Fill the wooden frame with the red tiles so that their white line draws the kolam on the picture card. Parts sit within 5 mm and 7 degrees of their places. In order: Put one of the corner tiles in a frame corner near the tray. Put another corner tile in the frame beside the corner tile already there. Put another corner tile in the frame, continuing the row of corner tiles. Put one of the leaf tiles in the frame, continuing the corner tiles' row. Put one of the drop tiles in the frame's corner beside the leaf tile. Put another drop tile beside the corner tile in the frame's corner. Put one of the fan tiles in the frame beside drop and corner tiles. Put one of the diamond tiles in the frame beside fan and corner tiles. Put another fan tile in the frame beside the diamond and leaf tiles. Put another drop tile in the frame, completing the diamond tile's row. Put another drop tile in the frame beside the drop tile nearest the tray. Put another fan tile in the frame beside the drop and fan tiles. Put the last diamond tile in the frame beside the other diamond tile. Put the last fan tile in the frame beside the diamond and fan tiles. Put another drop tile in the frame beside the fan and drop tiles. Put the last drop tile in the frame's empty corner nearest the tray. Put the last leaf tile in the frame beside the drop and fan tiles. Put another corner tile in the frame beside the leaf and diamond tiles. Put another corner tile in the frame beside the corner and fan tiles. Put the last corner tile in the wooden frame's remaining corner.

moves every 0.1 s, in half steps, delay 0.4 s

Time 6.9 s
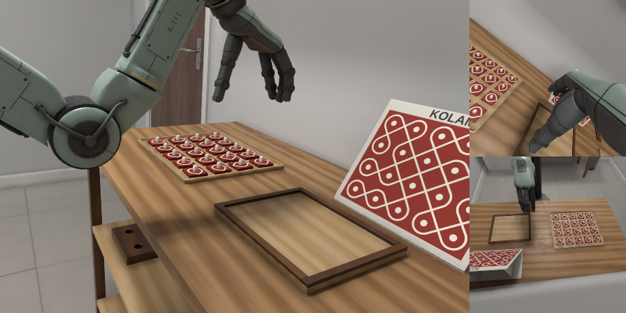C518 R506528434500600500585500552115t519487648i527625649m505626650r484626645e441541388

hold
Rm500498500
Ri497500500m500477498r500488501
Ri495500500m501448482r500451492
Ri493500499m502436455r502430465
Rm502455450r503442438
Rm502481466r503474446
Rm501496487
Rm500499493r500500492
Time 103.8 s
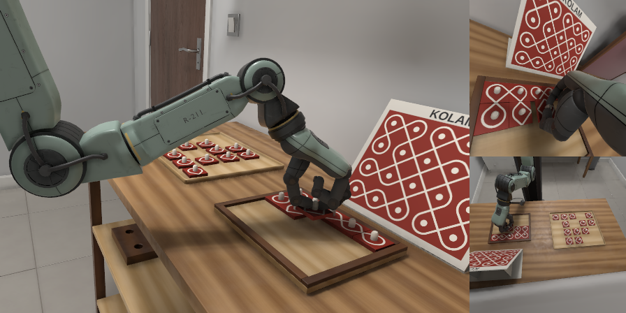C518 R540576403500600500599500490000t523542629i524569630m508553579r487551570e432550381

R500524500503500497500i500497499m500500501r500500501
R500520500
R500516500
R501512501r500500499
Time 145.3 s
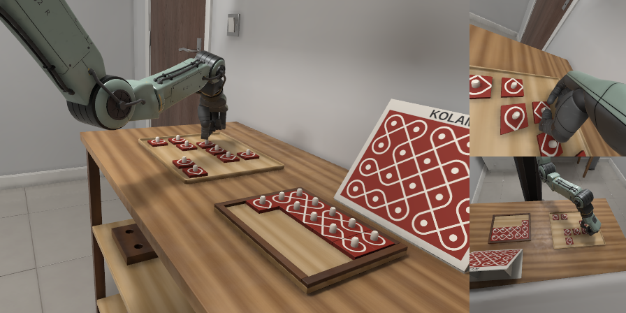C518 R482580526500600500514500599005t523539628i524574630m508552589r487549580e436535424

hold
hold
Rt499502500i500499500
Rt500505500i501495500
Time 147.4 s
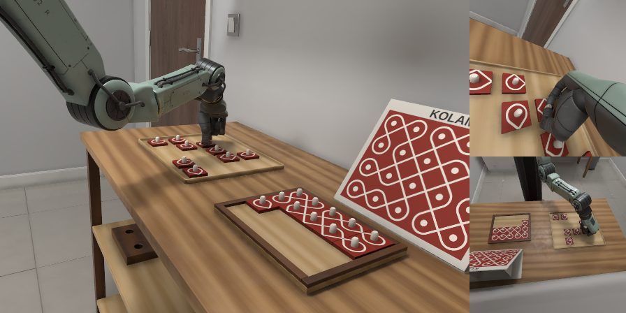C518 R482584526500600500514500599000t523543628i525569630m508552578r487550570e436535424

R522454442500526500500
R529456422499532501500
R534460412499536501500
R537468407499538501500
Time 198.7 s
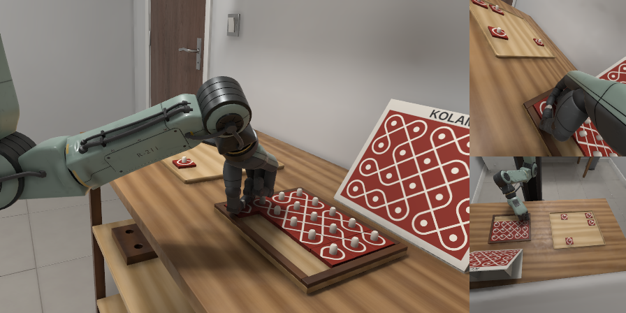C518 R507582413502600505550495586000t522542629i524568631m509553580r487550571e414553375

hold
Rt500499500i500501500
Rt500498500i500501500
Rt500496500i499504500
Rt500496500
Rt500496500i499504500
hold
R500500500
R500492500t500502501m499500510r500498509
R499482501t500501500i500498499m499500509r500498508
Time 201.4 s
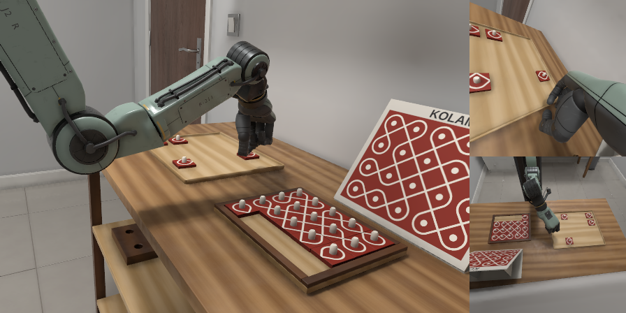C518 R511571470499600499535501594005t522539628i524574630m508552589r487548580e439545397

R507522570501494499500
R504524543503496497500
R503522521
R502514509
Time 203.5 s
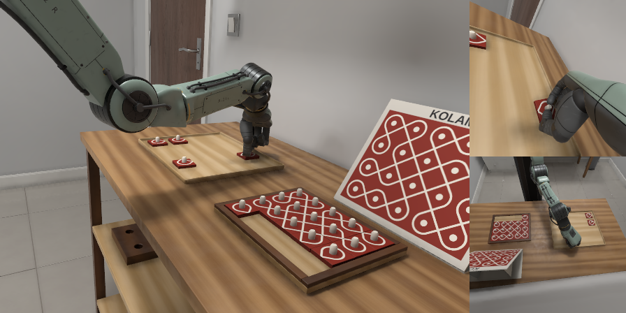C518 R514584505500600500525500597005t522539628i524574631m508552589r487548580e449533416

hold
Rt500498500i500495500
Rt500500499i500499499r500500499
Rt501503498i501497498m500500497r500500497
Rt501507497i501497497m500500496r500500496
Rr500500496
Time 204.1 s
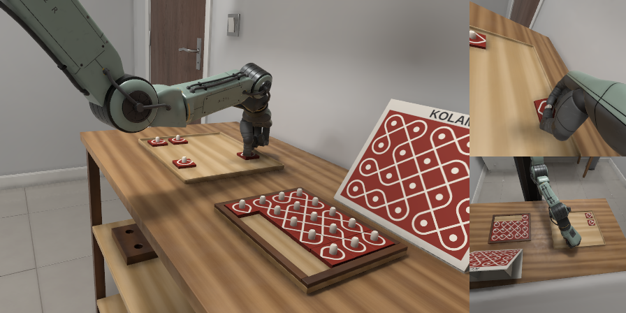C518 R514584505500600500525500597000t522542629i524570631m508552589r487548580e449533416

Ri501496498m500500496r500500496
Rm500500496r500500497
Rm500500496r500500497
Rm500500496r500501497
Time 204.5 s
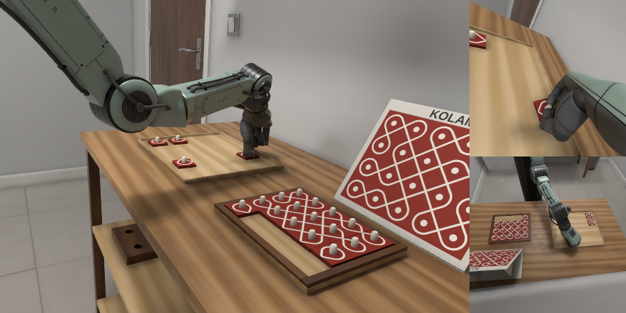C518 R514584505500600500525500597000t522542628i525569630m508552587r487548577e449533416

hold
R500496500m500500496r500501497
R500490500
R500478494500502500500
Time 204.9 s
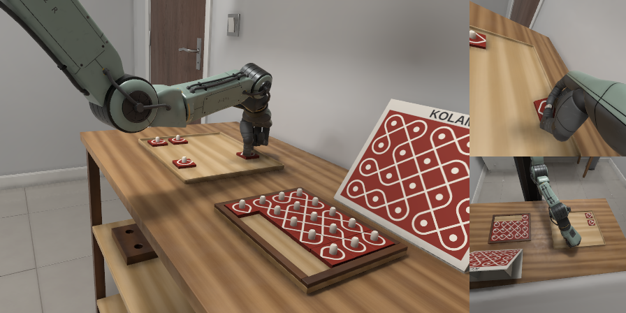C518 R514584505500600500525500597000t522543628i525569630m508552582r487548573e449533416

R499468487500506500500i500495498m500502499r500501498
R498464474500514500500
R499462460500522500500
R500462446499528501500
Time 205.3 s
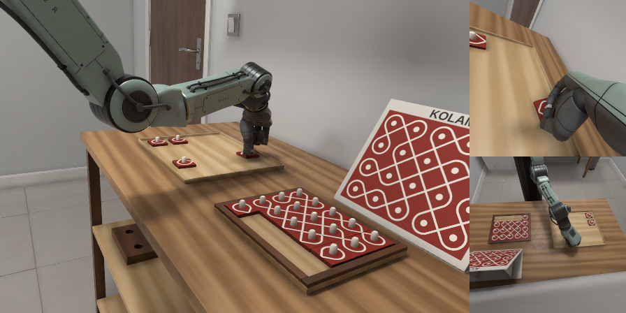C518 R514583505500600500525500597000t522543627i525569630m508552577r487550569e449533416

R500462438499532501500
R500466432499534501500
R500470426499536501500
R501474424499536501500
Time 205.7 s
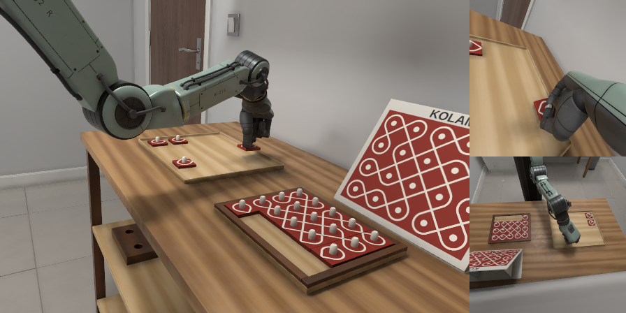C518 R514575500500600501535499594000t522543627i524569630m508554576r487551567e446537413

R499478422497536500500
R501484421497536500500
R499490419499536501500
R498496415499536501500
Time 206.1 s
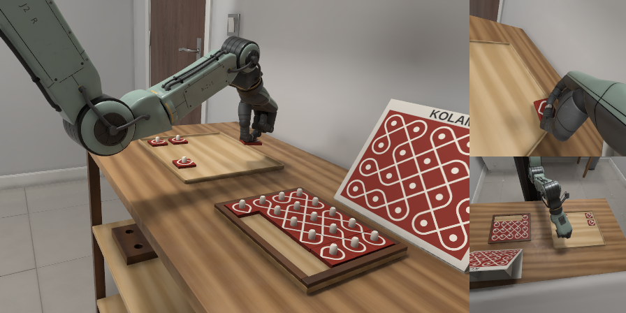C518 R514567485500600501557499582000t522543627i524569630m508554576r487551567e440542405

R500502414497534500500
R498506412497534500500
R500508411499536501500
R500510411499536501500
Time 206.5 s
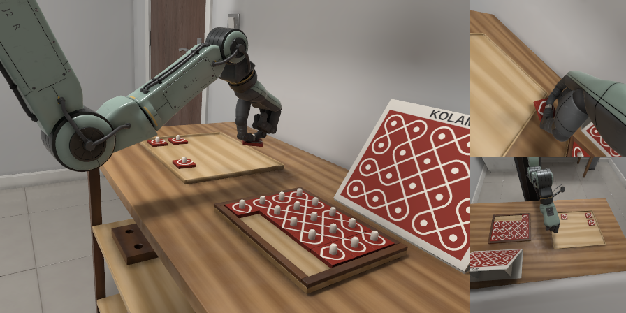C518 R514563468500600501577499563000t522543627i524569630m508554576r487551567e434547398

R500512411497536500500
R498512412497536500500
R498512412499536501500
R498514415499536501500
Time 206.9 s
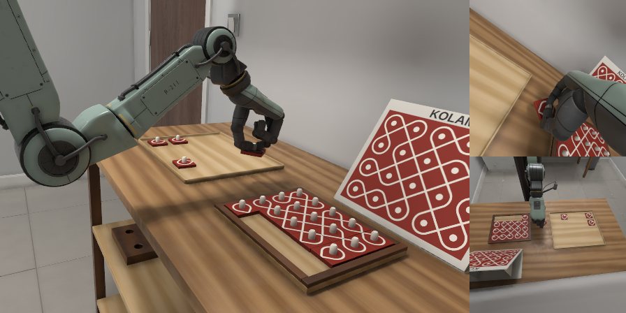C518 R513564449500600501591499540000t522543627i524569630m508554576r487551567e426550390

R498516415497536500500
R498518418497536500500
R498520421497536500500
R498520429499532501500
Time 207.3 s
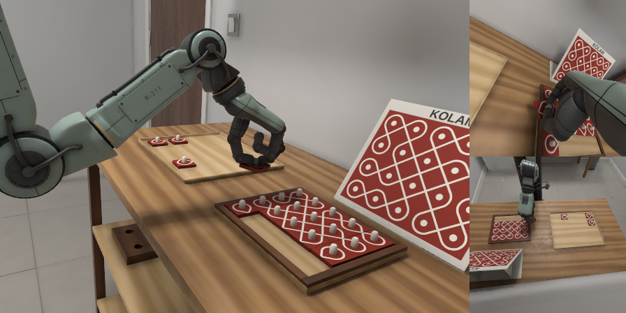C518 R513566429500600501599500514000t522543627i524569630m508554576r487551567e419552383

R500520441499528501500
R501522456497522500500
R501520475497514500500
R501514486
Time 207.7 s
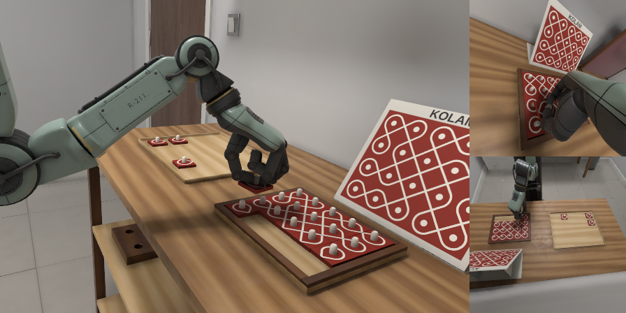C518 R513570411500600501599500487000t522543627i524569630m508554576r487551567e413553379

R499510493500502500500
R499506499500502500500
R500502500
hold
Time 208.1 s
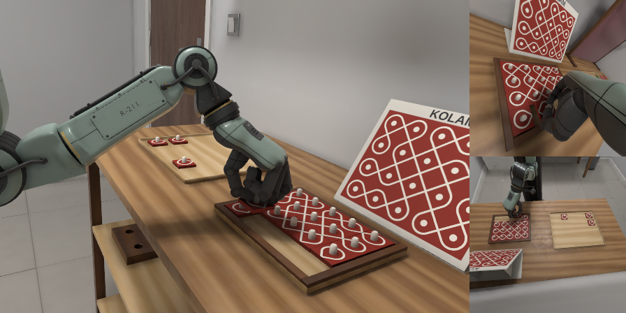C518 R513574402500600501596500471000t522543627i524569630m508554576r487551567e410554377

hold
R500500500
hold
hold
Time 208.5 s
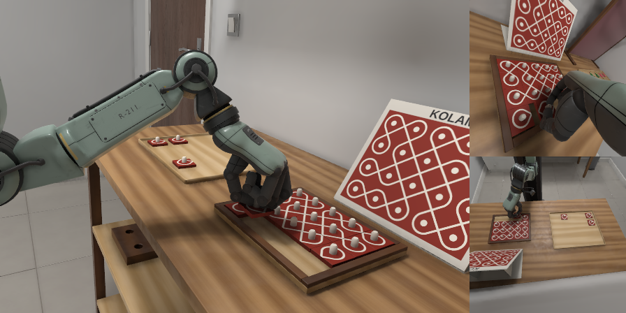C518 R513576401500600501595500470000t522543627i524569630m508554576r487551567e410554377

R501512501494498500500
R503522503490498498500
R501522504492498500500
R500516503496500501500
R503510500
R503506500
R501504501503500497500
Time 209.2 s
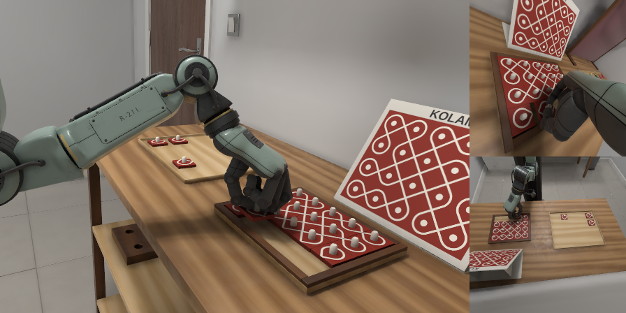C518 R513578401500600497596499470000t522543627i524569630m508554576r487551567e409554377

R499506501505500493500
R496506501505500493500
R497504503
R498504504
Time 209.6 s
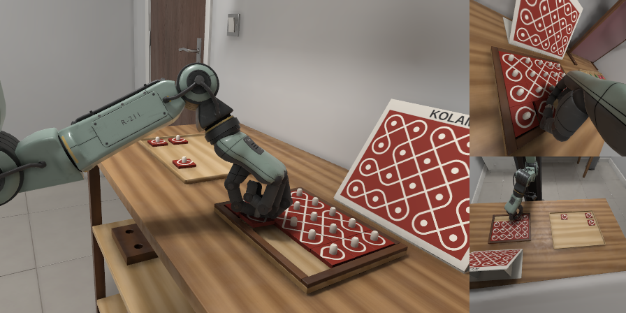C518 R513581401500600495596499470000t522543627i524569630m508554576r487551567e409554377

R500504503
R500502500
hold
Rt502504499r500501500
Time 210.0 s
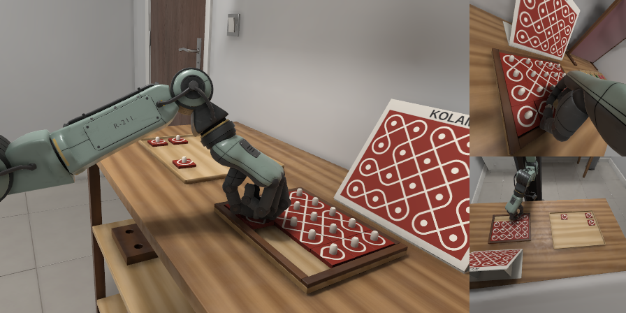C518 R513582402503600497595496470000t522543627i524569630m508554576r487551567e406554375

hold
Rt501503499i501496498
Rt500501500i500499500
Rt499500500i500501500r500499500
Rt500499500
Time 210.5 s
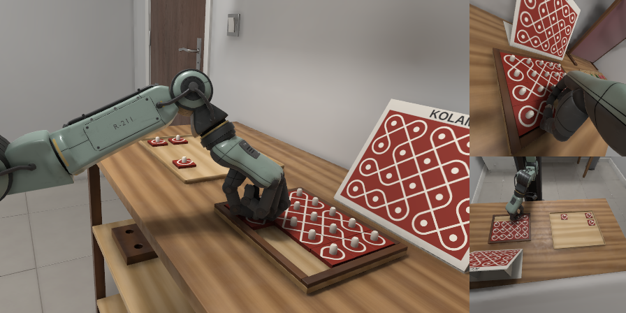C518 R513582402504600497595496470000t522543628i524569630m508554576r487551567e406554375

Ri500501500
Rt500499500i500501500
Rt500497500i499502500
Ri499503500
hold
Rt500498500
R500498500
R500492500
R500484500t500501500m500499503r500499502
R497472506500498500500m500499507r500499506
R494464517501494501500t501501501m500500507r500500508
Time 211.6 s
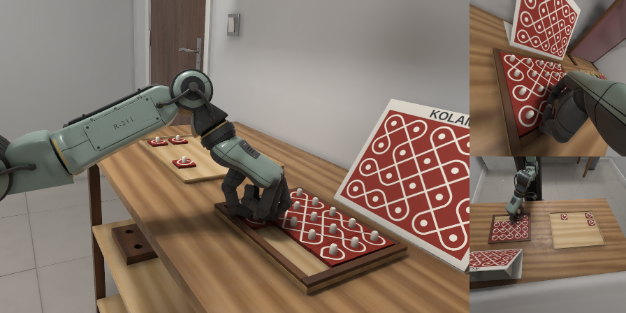C518 R513582402503600497595496470006t522538628i524573630m508554576r487551567e406554375

R484464539501486501500m500500507r500499507
R473470562500480503500t500500501i500501501m500499506r500499506
R465478583500474503500
R462484597501470504500m500500503
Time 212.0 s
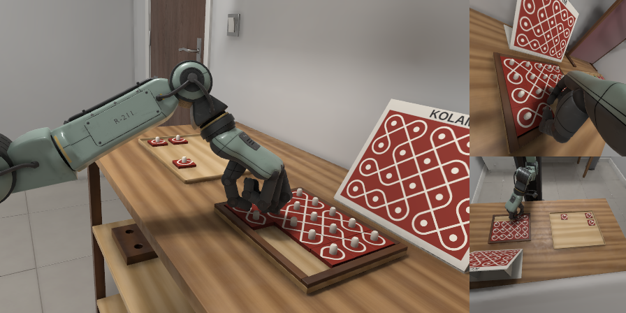C518 R512578403504600498596496472005t522539628i524573630m508553581r487549572e407554376

R457492601501468504500r500500501
R457496601503468503500
R456498600503470503500m500500501
R457498601503470503500
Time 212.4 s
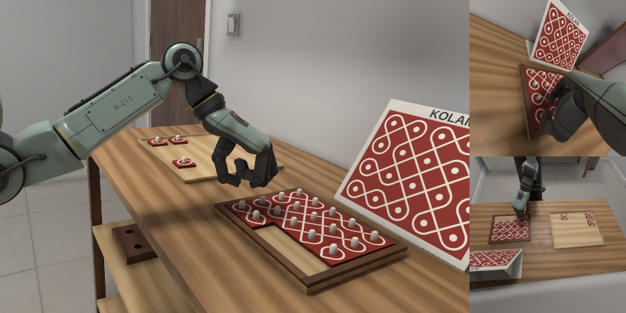C518 R506572418503600498599497488005t522539629i524574631m508552588r487548579e409554377

R457500601503468503500
R457502601503468503500
R457500601501470501500
R457500601501470501500
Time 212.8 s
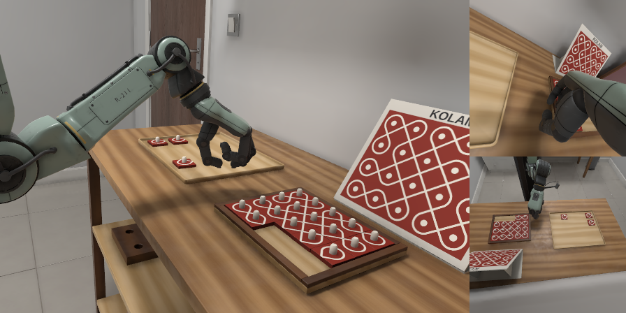C518 R496571440501600499599499511006t522539629i524574631m508553589r487548579e410554380

R457500601503470500500
R456500603503470500500
R459500603501470501500
R459500603501470501500
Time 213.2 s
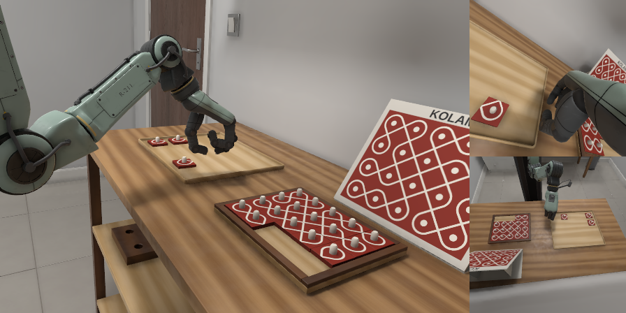C518 R487571462501600499594500534006t522539629i524574631m508552590r487548579e413553386

R459500603501470501500
R459500603503470500500
R459502603503470500500
R460504602501470501500
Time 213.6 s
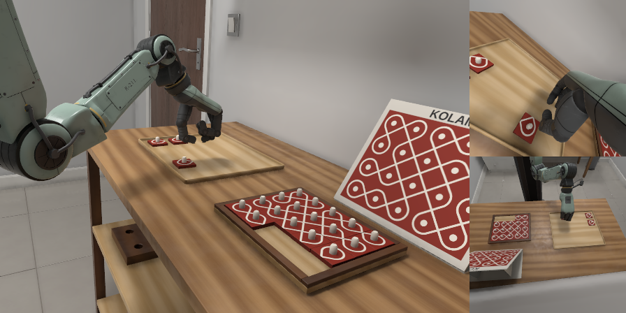C518 R478571485501600499584500554006t522539629i524574631m508552590r487548579e416551396

R460508602501470501500
R462512600504470502500
R466518585504472502500
R474522567503478500500
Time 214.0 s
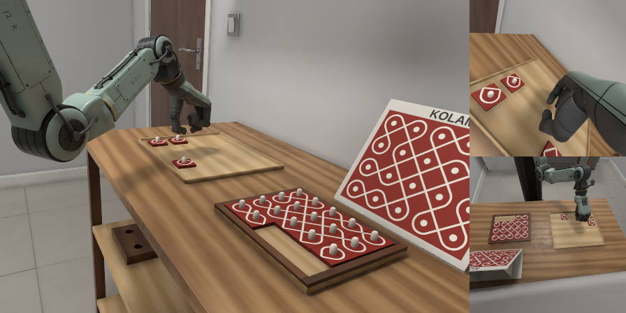C518 R468571507501600499570501572006t522539629i524574631m508552590r487548579e419547408

R484522542503486500500
R492520521503494500500
R497516508503498500500
R500510503
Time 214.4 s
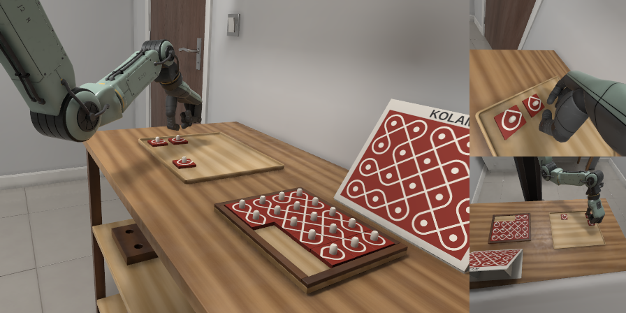C518 R460574527500600499553501585006t522539629i524574631m508552590r487548579e421541420

hold
hold
hold
hold
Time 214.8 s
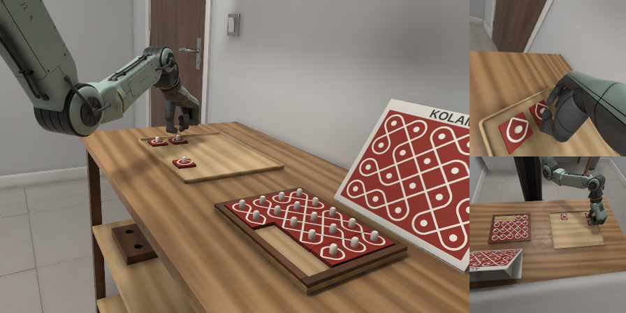C518 R459578532500600500549500587006t522539629i524574631m508552590r487548579e421540424

hold
R500508500
R500518500
R500522500
R500520500
R500514500
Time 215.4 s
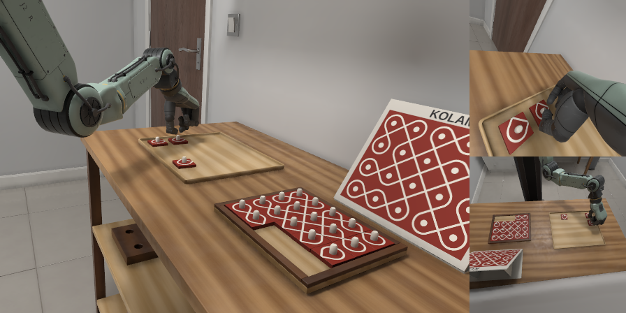C518 R459578531500600500549500587006t522539629i524574631m508552590r487548579e421540423

R500508500
R501504499
hold
hold
